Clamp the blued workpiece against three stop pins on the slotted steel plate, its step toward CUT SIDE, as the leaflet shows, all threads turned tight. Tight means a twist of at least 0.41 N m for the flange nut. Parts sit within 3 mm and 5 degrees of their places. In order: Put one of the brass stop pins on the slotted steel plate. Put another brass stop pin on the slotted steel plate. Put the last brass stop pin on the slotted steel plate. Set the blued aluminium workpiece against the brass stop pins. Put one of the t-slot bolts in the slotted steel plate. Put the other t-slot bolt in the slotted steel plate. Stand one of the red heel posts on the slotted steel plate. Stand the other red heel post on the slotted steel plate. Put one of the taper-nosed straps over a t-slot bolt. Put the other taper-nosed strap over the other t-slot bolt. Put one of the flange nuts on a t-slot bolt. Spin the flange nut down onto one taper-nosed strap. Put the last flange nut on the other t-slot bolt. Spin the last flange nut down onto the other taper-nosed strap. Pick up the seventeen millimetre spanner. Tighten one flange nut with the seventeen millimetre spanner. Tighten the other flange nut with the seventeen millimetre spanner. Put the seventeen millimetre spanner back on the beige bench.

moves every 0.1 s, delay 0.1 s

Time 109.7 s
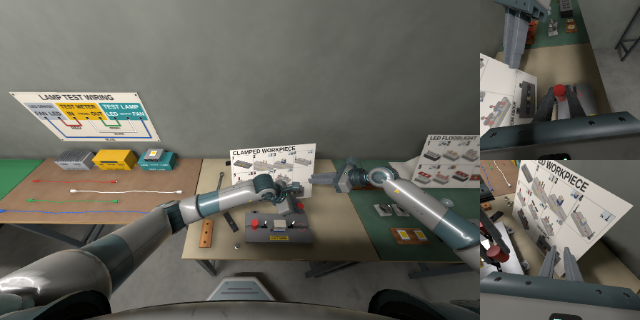C549 R583663359445570546564500577020e648610248 L566671324568573505506500400029e439638302 E500548

L507530473500505499500
L499527480500504499500
L497518489
L497509494
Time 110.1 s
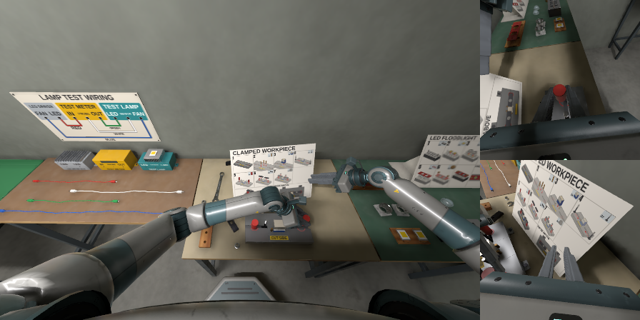C549 R583663360445570546564500577020e649610249 L571680315569573500500500400029e442642297 E500548

hold
hold
hold
hold
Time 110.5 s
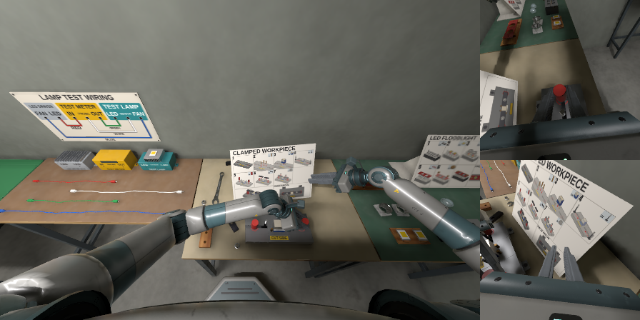C549 R583663360445570546564500577020e649610249 L571683314569573499498500400029e442643296 E500548

hold
L498498499
hold
L498497499
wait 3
L499501499500500501500
L499504498
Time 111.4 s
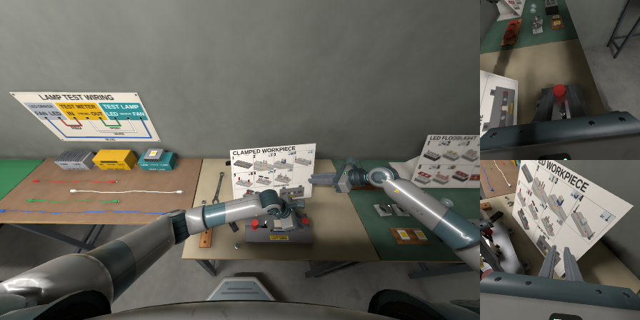C549 R583663360445570546564500577020e649610249 L571683314569573499499500400029e441643296 E500548

L499506498
L499507498
L498507499
L498507499500500501500
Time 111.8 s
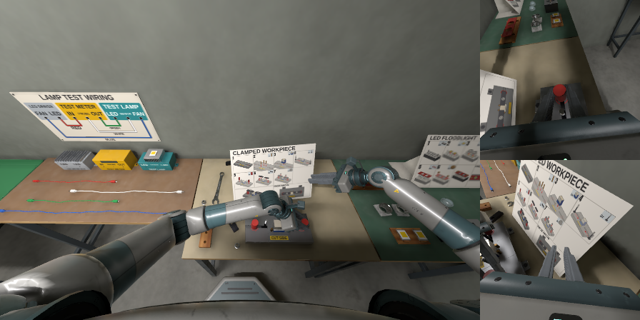C549 R583663360445570546564500577020e649610248 L571685314568573499498500400029e442643296 E500548

L498505499
L499503499
L499502499
L499501499
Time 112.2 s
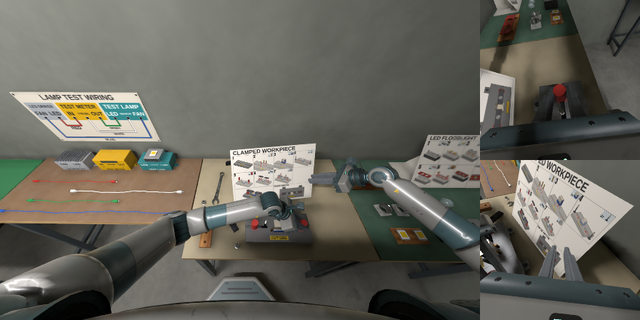C549 R583663360445570546564500577020e649610248 L571687314567574499499500400029e442643295 E500548

hold
hold
L499499499
hold
L499500499
L499501499
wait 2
L499498499
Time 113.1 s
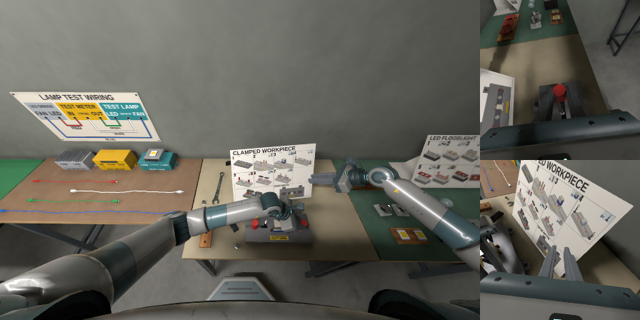C549 R583663360445570546564500577020e649610249 L571688314568574499498500400029e443643295 E500548

hold
hold
hold
L499499499500500499515
hold
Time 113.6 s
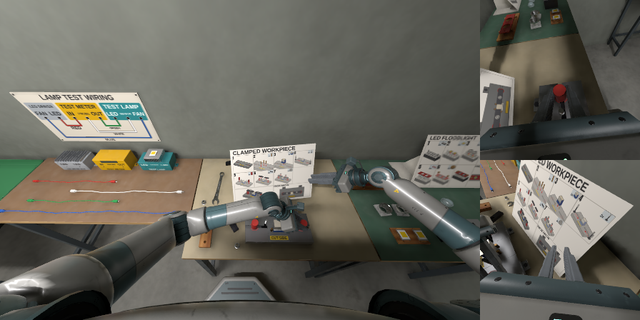C549 R583663360445570546564500577020e649610249 L571688314567574499499500400029e442643295 E500548

hold
L499499499500500500500
hold
L494493499
L488485499
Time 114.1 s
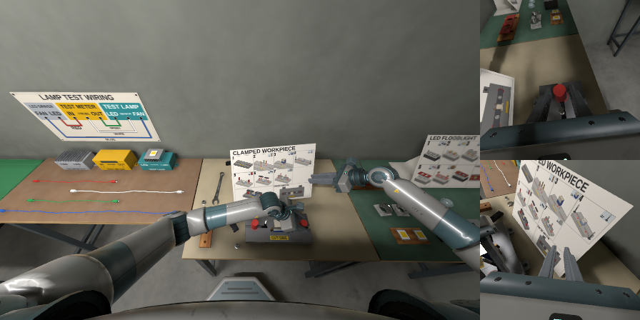C549 R583663360445570546564500577020e649610249 L571688314568574499498500400044e442643295 E500548

L483479499
L483476498
L487475499500501500500
L493474499500503501500
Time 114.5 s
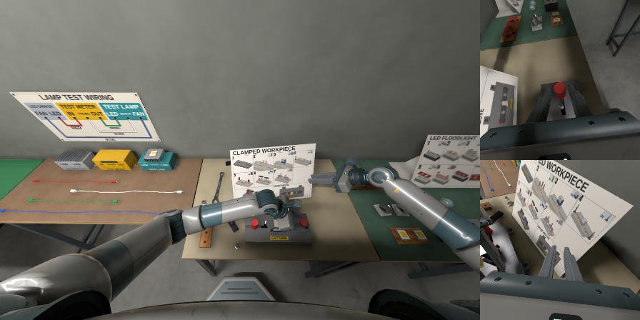C549 R583663360445570546564500577020e649610249 L567682314568574499499500400044e438642297 E500548

L495470499500506501500
L493467498500509501500
L483465499500514501500
L471467501500518502500
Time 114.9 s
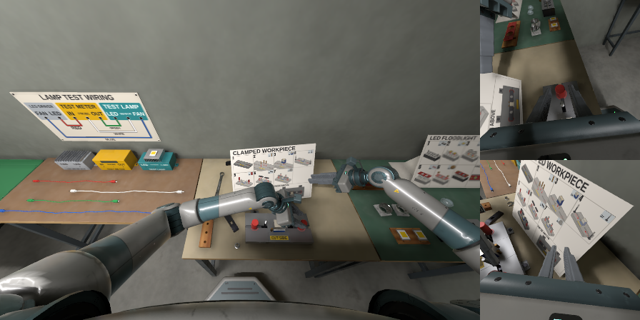C549 R583663360445570546564500577020e649610249 L565673314567574496493500400044e437638302 E500548

L458473505501521502500
L449479508501523502506
L440489511500524502500
L435496514500525502500
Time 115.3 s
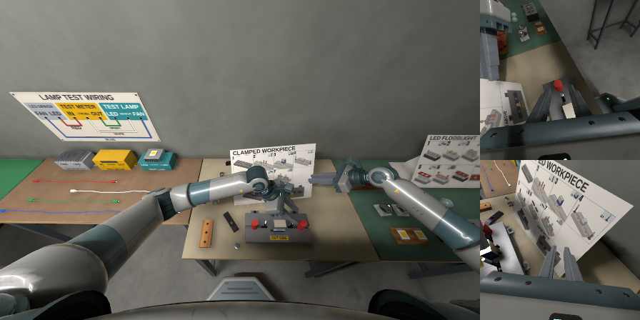C549 R583663360445570546564500577020e649610248 L553664315563576482472501404050e429629311 E500548

L432504516500524501500
L430509517500523501500
L430514516500521501500
L430516515499519500500
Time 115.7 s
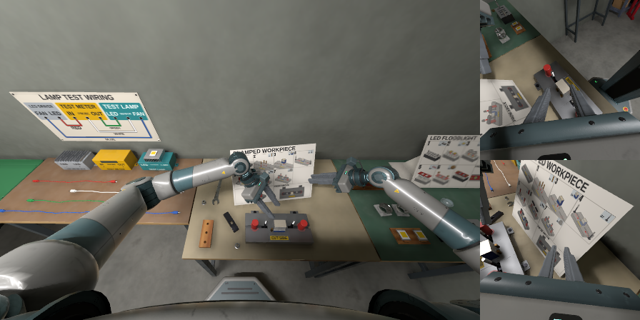C549 R583663359445570546564500577020e649610248 L532665321554577467448501415050e415621315 E500548

L431520514499518500500
L432523514499517500500
L433526512500516500500
L435529510499514500500
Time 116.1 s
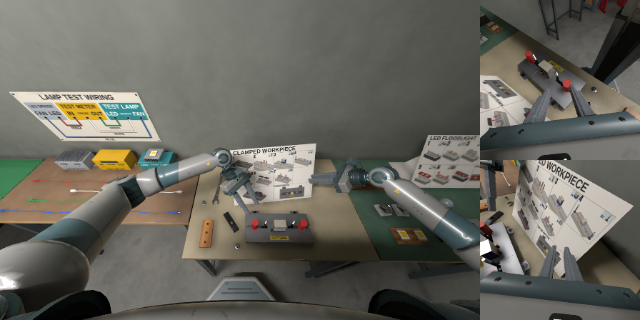C549 R584663359445570546564500577020e649610248 L510671326546577456431500428050e404617314 E500548

L441532505499512499500
L449533501499510499500
L463532496499508500500
L475530493500507500500
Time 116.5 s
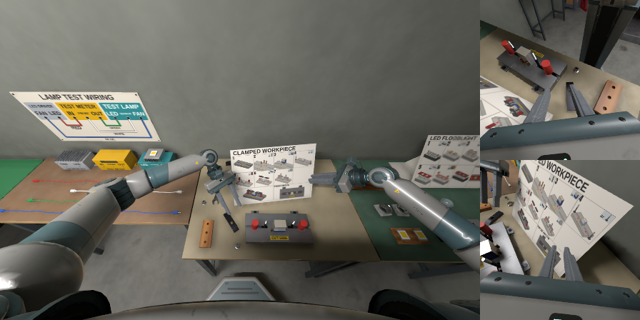C549 R584663359445570546564500577020e649610248 L490681329540576449421500439050e397617311 E500548

L487522493
hold
hold
hold
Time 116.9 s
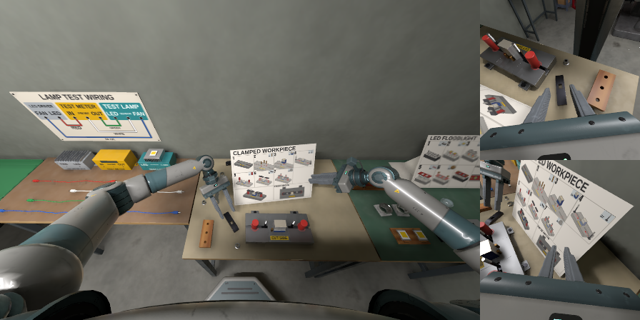C549 R584663359445570546564500577020e649610248 L484689327537575446417500444050e396619309 E500548

hold
L502507495500501500500
L505514491
L508519488
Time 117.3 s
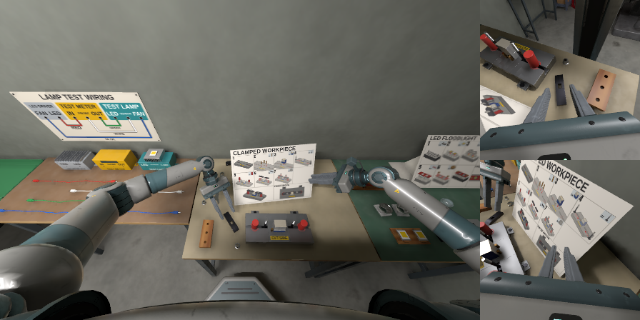C549 R584663359445570546564500577020e649610248 L485691326537576446417500444050e396620309 E500548

L507518489500501501500
L506515490
L504513491
L503511492
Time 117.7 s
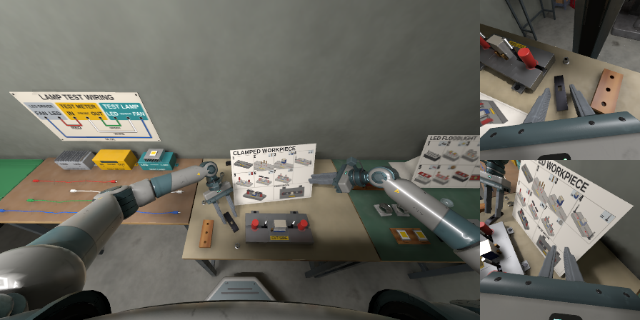C549 R584663359445570546564500577020e649610248 L487697323536576445417499445050e399623308 E500548

L502508494
L501505496
hold
hold
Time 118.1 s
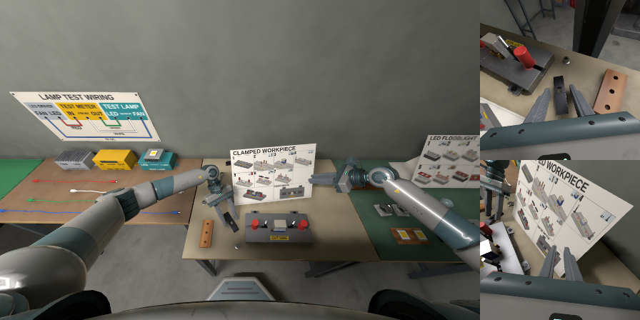C549 R584663359445570546564500577020e649610248 L488699321536576445416499445050e400624307 E500548

L499500499500500499460
L499499499500500499460
L499499499500500500460
hold
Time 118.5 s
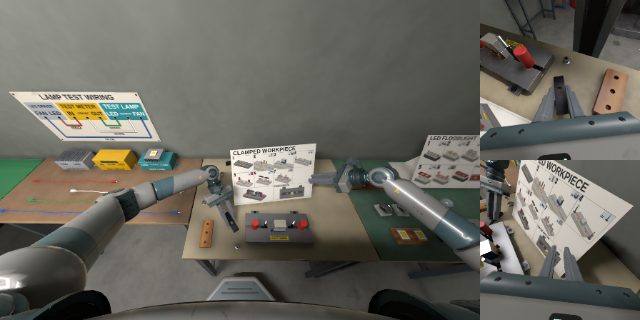C549 R584663359445570546564500577020e649610248 L488700321536576445416500445028e400625306 E500548

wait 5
L499498499
hold
hold
L500487498500498499500
L502476496500495499500
L507464491500490499500
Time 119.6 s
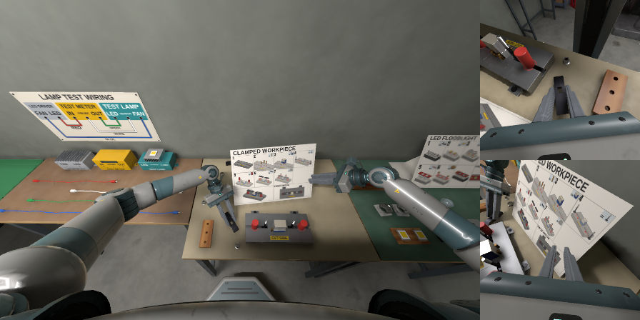C549 R584663359445570546564500577020e649610248 L488698321536576446417499444028e400624306 E500548

L511458486500486500500
L516455482499482500500
L519455480499479499500
L523458482499477499500e480501485
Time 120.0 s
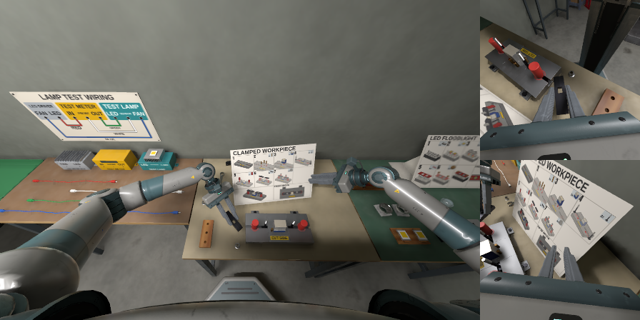C549 R584663359445570546564500577020e649610248 L492685317544576453427500431028e392622304 E500548

L524461485499477499500
L527464489499477499500
L529467492500477499500
L532472496500476499500
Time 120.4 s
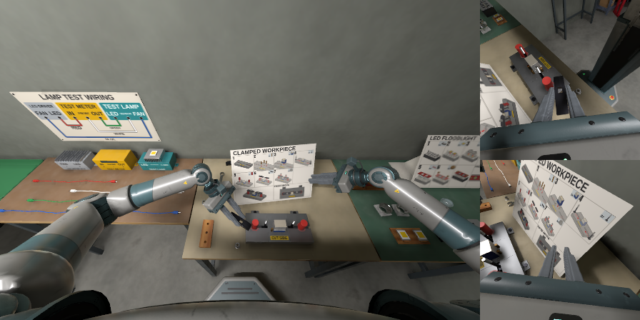C549 R584663359445570546564500577020e649610248 L501673313555576466448500415028e386622300 E500548

L535477498500476499500
L538482501500477499500
L540487503500477499500
L538495504500479499500
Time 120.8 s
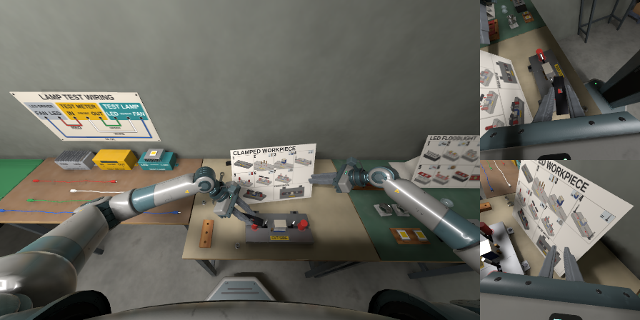C549 R584663360445570546564500577020e649610248 L513666313562576482472500404028e389625299 E500548

L534501504500481499500
L526509503500484499500
L518513501500487499500
L510511500
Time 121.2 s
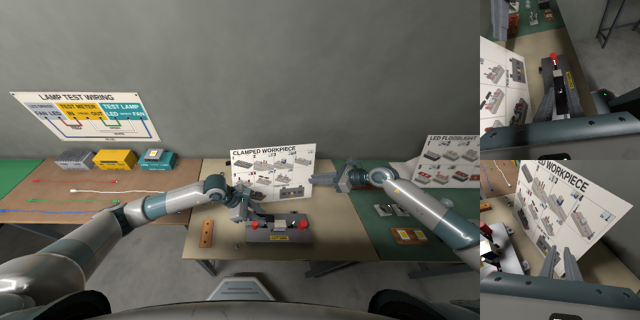C549 R583663359445570546564500577020e649610248 L523667314565576495493500400028e398632297 E500548

hold
hold
hold
hold
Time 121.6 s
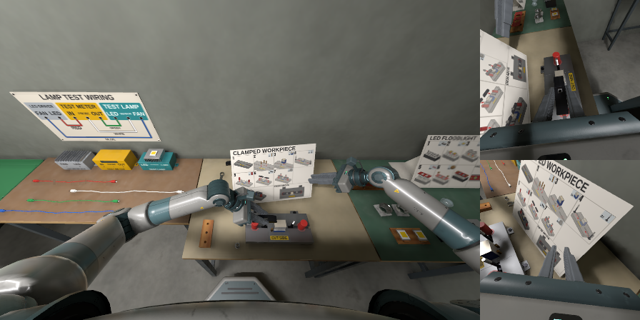C549 R583663360445570546564500577020e649610248 L526670314566575499498500400028e400636294 E500548

hold
L500500499
L501502499
L503504499
L503505500
L502504500
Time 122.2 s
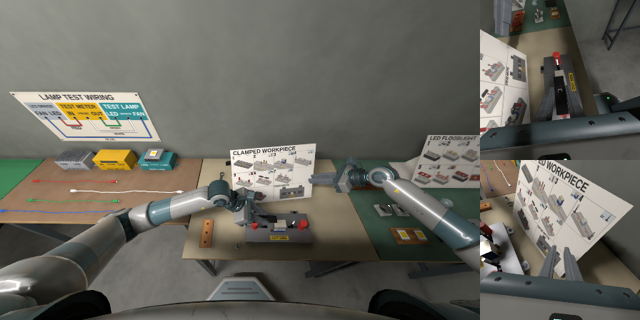C549 R584663360445570546564500577020e649610248 L526671315566575499498500400028e401636294 E500548

L500503499
L499502499
L499502499
L499503499
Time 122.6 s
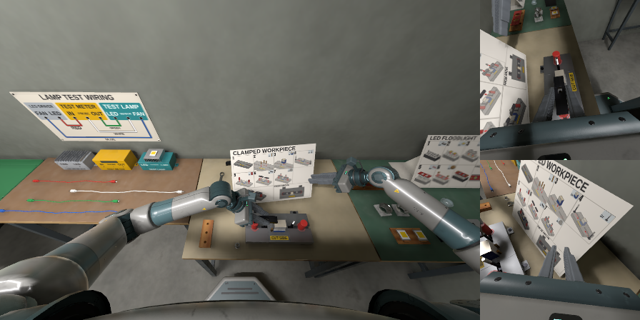C549 R583663360445570546564500577020e649610248 L527672315566575499498500400028e402637294 E500548

L499503499
L499504499
L499504499
L499505498
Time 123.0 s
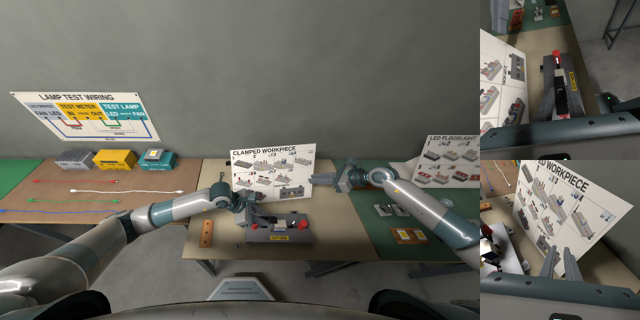C549 R584663360445570546564500577020e649610248 L527674315566575499498500400028e402637293 E500548

L499505498
L499505498
L499505499
L499505499
